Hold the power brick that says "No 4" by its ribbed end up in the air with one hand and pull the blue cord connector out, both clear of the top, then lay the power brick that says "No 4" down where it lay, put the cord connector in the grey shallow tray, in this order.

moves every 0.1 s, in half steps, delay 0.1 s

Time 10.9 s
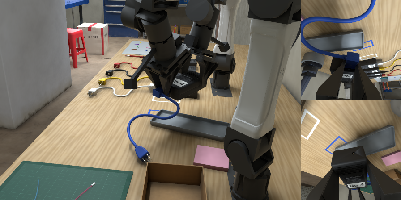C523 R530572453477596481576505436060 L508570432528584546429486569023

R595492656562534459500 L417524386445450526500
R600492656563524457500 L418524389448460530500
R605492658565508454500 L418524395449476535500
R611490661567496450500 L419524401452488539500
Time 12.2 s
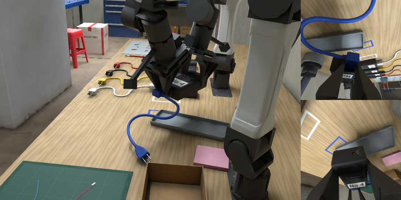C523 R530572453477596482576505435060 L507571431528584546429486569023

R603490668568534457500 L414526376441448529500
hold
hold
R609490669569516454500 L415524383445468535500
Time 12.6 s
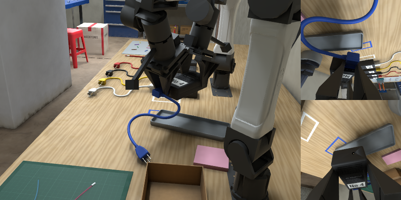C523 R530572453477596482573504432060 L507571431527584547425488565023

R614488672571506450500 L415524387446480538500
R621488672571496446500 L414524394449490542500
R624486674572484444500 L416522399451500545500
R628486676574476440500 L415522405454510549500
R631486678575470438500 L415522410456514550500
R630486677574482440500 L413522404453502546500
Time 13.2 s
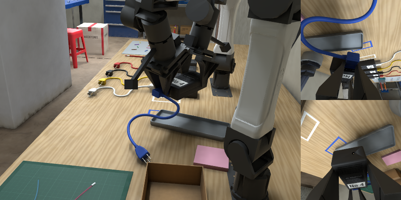C523 R531572453478596482576506435060 L507571431528584546429486569023

R626486675573496442500 L412522397450488543500
R623486676573508447500 L411524390448474539500
R621486677572518448500 L410524383444464537500
R616486677573528451500 L409524376441452534500
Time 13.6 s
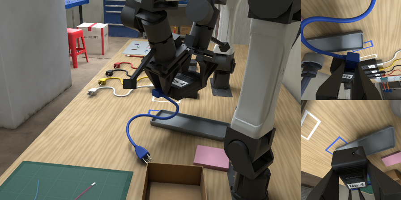C523 R531572453478596482576506436060 L507571431528584546430485569023

R614488678572536453500 L409524371439444530500
R611488679572534453500 L410524369
L412524370439454533500
hold
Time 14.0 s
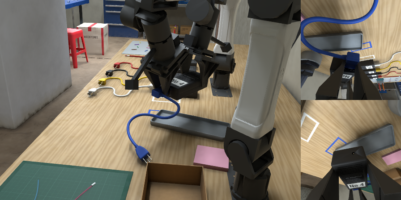C523 R530572453477596482573504431060 L507571431526584547425488565023

L412524370439458533500
hold
R613488680575524452500 L411524372
R619486680574516449500 L411524377442470536500
R624486683575506446500 L412524384445480540500
R628484685577494442500 L412524388447490545500
R633484687578484440500 L411522394448502548500
R637484689578476436500 L413522400450510551500
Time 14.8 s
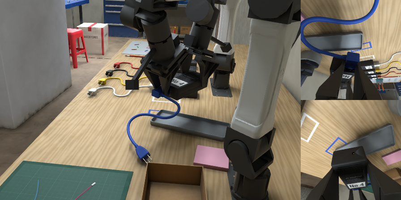C523 R531572453477596482573505432060 L507571431526584547425488565023

R640482688579472434500 L413522404452514552500
R625480672571482441500 L427516413458502540500
R567472595538498472500 L468508442472494517500
R524478538513514495500 L485506453480480504500
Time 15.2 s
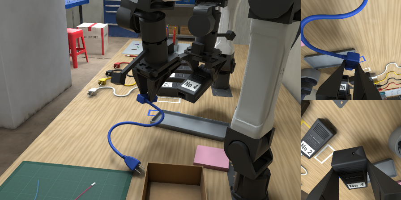C523 R544573473500599510580506440060 L497573422511594533430484569023

R505486518505524507500 L491506454483468498500
R498488513505532512500 L495506455485460495500
R494488513506536516500 L499506457486456493500
R494488513506530514500 L502506463487464494500
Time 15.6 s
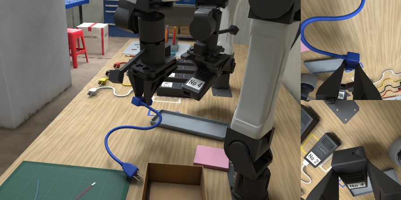C523 R546571476503599516576508436060 L495573418507596528424486564023

hold
hold
hold
hold
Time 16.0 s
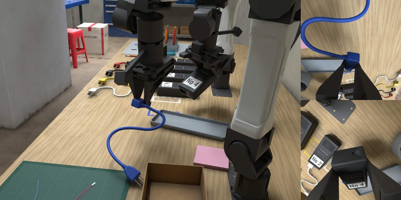C523 R546572476501599517569511429060 L495573416505596527417489555023

R495492502494516508500 L514510498499498493500
R495496488486524511500 L522516513504504491500
R494502479479536512500 L526516528509506491500
R498506472474542516500 L528518538513508491500
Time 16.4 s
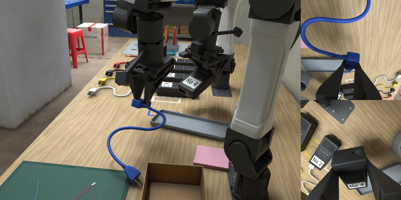C523 R546572475501599516565511425060 L496573417506596527417490554023

R499510470473548518500 L531514546517510493500
R500512469472550520500 L534514550518510491500
R500512469473552523500 L540516551519508489500
R497512470473552527500 L548518552519508485500
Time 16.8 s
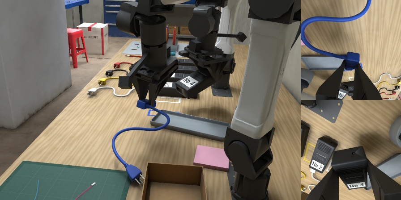C523 R546574473497600508552508415060 L499575421510595531419490558023

R495510469475554528500 L553522555518510482500
R493510468476554531500 L558524555517510479500
R491508469476556531500 L560526556515512478500
R489510468476556531500 L559528553514510480500
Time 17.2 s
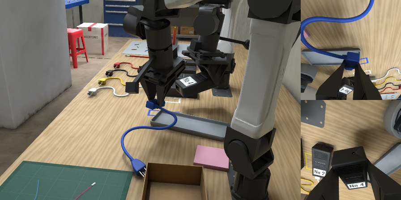C523 R548576471490599502532505405060 L505577427517592536422491561023

R488508470476558531500 L556530550512510479500
R486508469477558533500 L551528545511508481500
R486506469477556533500 L544524542509508482500
R485510466477554533500 L540522537508506484500
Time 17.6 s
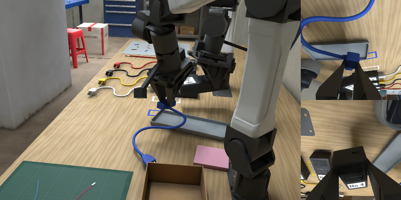C523 R549579468480598499510501401060 L513580433526588540425493566023

R485528466479546530500 L536520531507506486500
R485548466483538525500 L534520526506506487500
R485564472486526520500 L530518521503504488500
R484570479490514515500 L525518517
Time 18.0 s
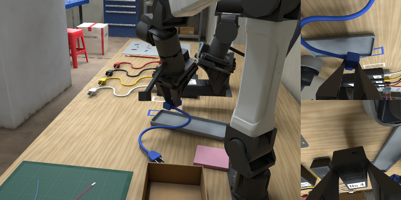C523 R550584466470596500490497401060 L517581438532585541428494569023

R485568486495508511500
R487558494497504510500 L514514509502500492500
R491544496499502506500 L511514505
R496532498500502504515
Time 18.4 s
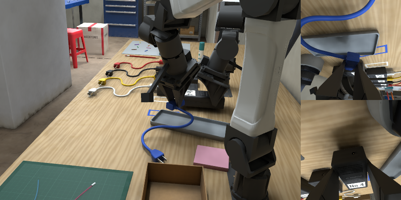C523 R551595467470595503487499401060 L519581439534584542428494569023

R495522496
R496514494498502504500
R498514499
hold
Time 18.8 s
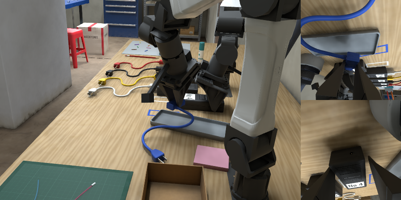C523 R550596467469595502487498401075 L519582439534584542428494569023

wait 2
R509478513505504498500 L505526509496496498500
R515444523509504495500 L503540517495494502500
R521406535511504496500 L507558521494494504500
R522374537508500497500 L509568522491494505500
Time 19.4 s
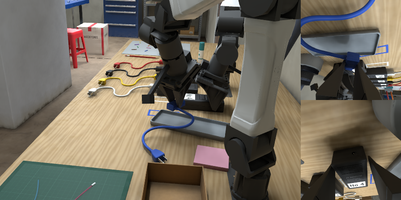C523 R551595469470595505486501401075 L520583440534584542428495569023

R518368555504496497500 L507568517
R513382582504494495500 L502562510494496504500
R510408589504496495500 L499554502495496502500
R506430579503496495500 L500548496496498500522
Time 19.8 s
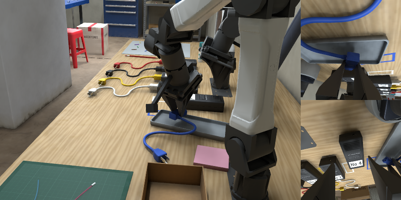C523 R552577472469595501487497401075 L522591442534585540428497569023

R508452553503496495500 L501538494496498500500
hold
hold
L499518497
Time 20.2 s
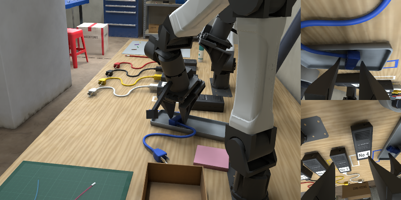C523 R552571480470595502487498401075 L522595442534586539427497569045

R505488504499498497500
hold
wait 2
L496480480494502499500
L493444465493506501500
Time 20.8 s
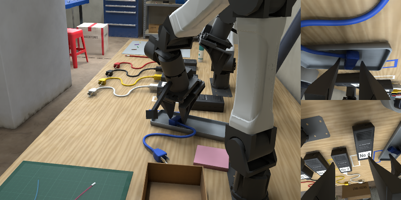C523 R552571480470595503487499401075 L521595442534586539427497569045

L492410452495508497500
L491380446499510497530
L488370438505508498500
L490382429505508498500
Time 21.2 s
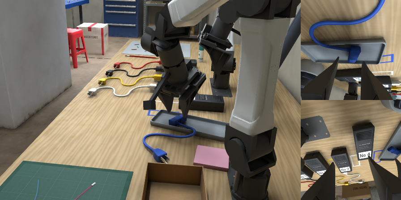C523 R552571480470595503487499401075 L519585437534586537428498570063

L494406430505504498500
L493426441505502498500
L496448462
hold
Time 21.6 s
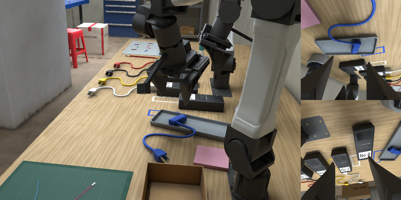C523 R552571480470595503487499401075 L516573428533586539428496569075

L504474493
hold
hold
hold
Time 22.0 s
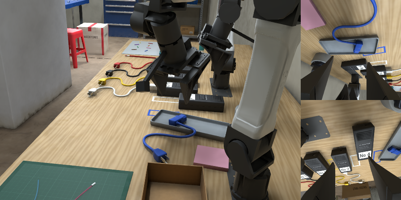C523 R552571480470595503487499401075 L516572426534586538428498570075

hold
hold
hold
hold
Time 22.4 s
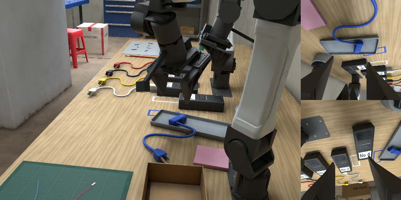C523 R552571480470595503487499401075 L516572426535586538429498570075

hold
hold
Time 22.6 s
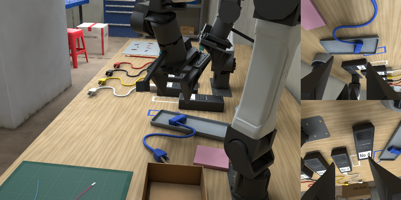C523 R552571480470595503487499401075 L516572426535586538429498570075

hold
hold
R504488502
done
